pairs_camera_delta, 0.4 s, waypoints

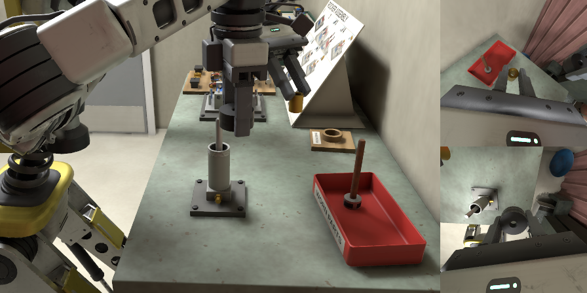R 23 -39 621, 0 89 45, 25 43 -87, 49. L 125 -94 722, 37 87 -31, -88 22 -43, 22. Base. Camera 466, 0 -89 -45

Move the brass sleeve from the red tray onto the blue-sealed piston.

R: position x=+0 y=+0 z=+0 rotation rx=+0.0 ry=+0.0 rz=+0.0 grip=-10 | L: position x=-110 y=-2 z=+9 rotation rx=+0.0 ry=+4.5 rz=+2.5 grip=-22 | base forward=+0 left=+0 turn_left=+0.0
